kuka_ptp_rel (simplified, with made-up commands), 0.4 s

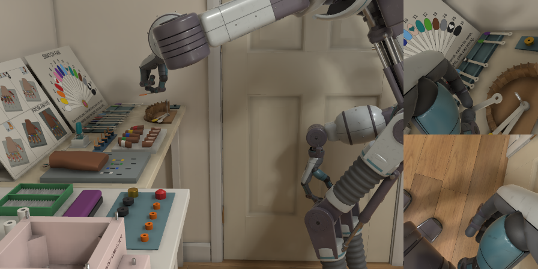R joints -9 13 -16 108 3 -75 8, 166 -155 446, -62 -13 -77, 75 17 -63, 37, tips 21 29 153, 30 87 155, 6 87 154. L joints 77 60 -65 119 38 -70 57, 691 259 891, 2 4 -100, -100 3 -2, 0, tips 24 -45 133, 27 -70 135, 9 -54 85. Torso joints 463. Base. Camera -383 1488 1204, 55 -79 -28, -82 -57 -2

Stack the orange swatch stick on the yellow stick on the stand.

R: GRIP(36.9)
L: PTP_REL {A1 -0.22, A2 -4.50, A3 -0.05, A4 -0.27, A5 -4.25, A6 -7.97, A7 7.66}
